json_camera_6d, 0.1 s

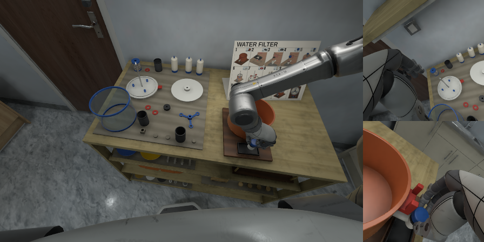R 296 87 630, 2 55 83, 98 17 -14, 22, tips 15 31 134, 25 70 135, 6 68 135, -11 47 60. L -184 -286 336, 0 57 82, 10 82 -56, 104, tips 9 10 133, 25 -112 135, 6 -113 135, -11 -113 131. Base. Head -6 55. Camera 670, 0 -56 -83
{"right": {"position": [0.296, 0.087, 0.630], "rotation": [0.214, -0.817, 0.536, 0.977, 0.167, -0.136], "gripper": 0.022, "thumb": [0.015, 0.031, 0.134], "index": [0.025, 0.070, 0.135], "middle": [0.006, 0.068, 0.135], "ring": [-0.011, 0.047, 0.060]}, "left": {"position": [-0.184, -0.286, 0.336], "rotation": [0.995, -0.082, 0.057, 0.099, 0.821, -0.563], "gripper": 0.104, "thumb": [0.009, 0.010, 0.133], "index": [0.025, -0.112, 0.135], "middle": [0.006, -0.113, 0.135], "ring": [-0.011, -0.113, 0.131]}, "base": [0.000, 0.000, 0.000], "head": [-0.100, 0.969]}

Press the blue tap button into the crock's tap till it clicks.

{"right": {"position": [0.296, 0.090, 0.635], "rotation": [0.215, -0.815, 0.538, 0.976, 0.168, -0.136], "gripper": 0.007, "thumb": [0.016, 0.064, 0.121], "index": [0.023, 0.052, 0.128], "middle": [0.006, 0.053, 0.128], "ring": [-0.012, 0.046, 0.060]}, "left": {"position": [-0.184, -0.287, 0.336], "rotation": [0.995, -0.081, 0.057, 0.099, 0.821, -0.562], "gripper": 0.104, "thumb": [0.009, 0.010, 0.133], "index": [0.025, -0.112, 0.135], "middle": [0.006, -0.113, 0.135], "ring": [-0.011, -0.113, 0.131]}, "base": [0.000, 0.000, 0.000], "head": [-0.100, 0.967]}
